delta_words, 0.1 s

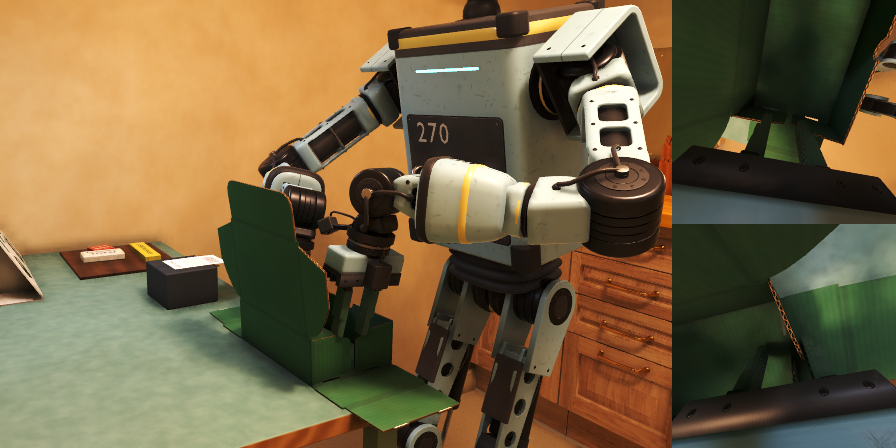R -97 382 1052, -19 97 -14, -57 0 82, 48. L 27 326 879, -18 98 3, 82 13 56, 34. Base. Camera 1205, 0 19 98, 100 -2 0

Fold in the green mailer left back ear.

R left 2 down 3 away 5 tipnear 3 tipleft 5 close 16 L right 2 down 7 tipright 1 open 1 B500500500
